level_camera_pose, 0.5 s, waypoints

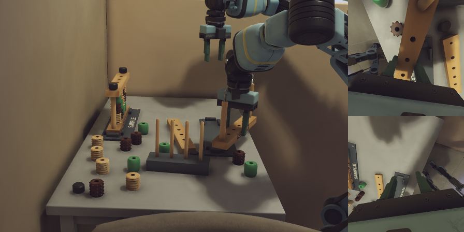R 158 282 1578, 0 100 0, 89 1 46, 50. L 196 430 1191, 0 100 -1, -89 0 45, 44. Base. Camera 504, 1 31 95, 100 -3 0
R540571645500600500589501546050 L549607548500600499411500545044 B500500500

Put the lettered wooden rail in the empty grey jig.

L540613571500600500401500512031
